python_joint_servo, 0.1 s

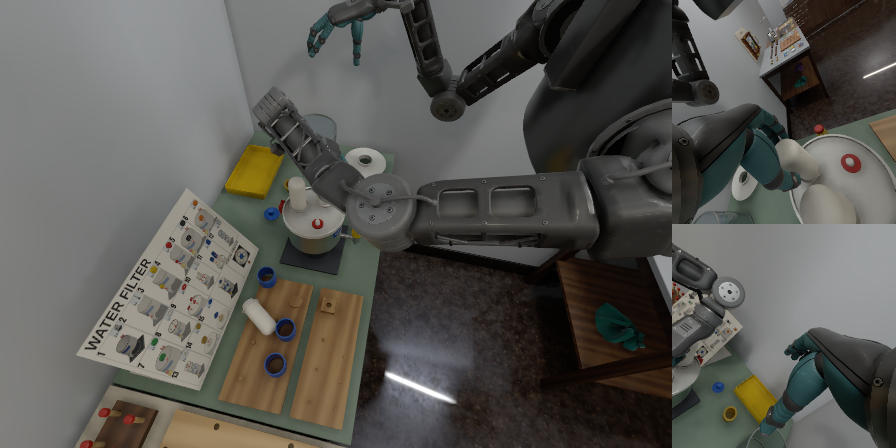R joints 20 17 5 131 33 -99 -3, 509 -244 1254, 24 9 -97, 91 33 25, 96, tips 15 -12 123, 21 106 124, 4 106 125, -13 107 122. L joints 65 3 -72 55 94 -104 -113, 487 -20 1051, 0 0 -100, 96 26 0, 53, tips 16 -13 124, 23 -81 126, 6 -81 125, -10 -41 63. Torso joints 531. Base. Camera 374 519 1638, 8 -56 -82, -98 -19 3
right.servo_j([0.355, 0.289, 0.093, 2.281, 0.581, -1.721, -0.055])
right.gripper.move(0.096)
right.move_thumb(0.015, -0.012, 0.123)
right.move_index(0.021, 0.106, 0.124)
right.move_middle(0.004, 0.106, 0.125)
right.move_ring(-0.013, 0.107, 0.122)
left.servo_j([1.128, 0.055, -1.258, 0.961, 1.635, -1.812, -1.967])
left.gripper.move(0.053)
left.move_thumb(0.016, -0.013, 0.124)
left.move_index(0.023, -0.081, 0.126)
left.move_middle(0.006, -0.081, 0.125)
left.move_ring(-0.010, -0.041, 0.063)
torso.move(0.531)
base.move(0.000, 0.000, 0.000)

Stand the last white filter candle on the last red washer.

left.move_index(0.024, -0.081, 0.126)
left.move_middle(0.007, -0.080, 0.125)
left.move_ring(-0.010, -0.040, 0.065)
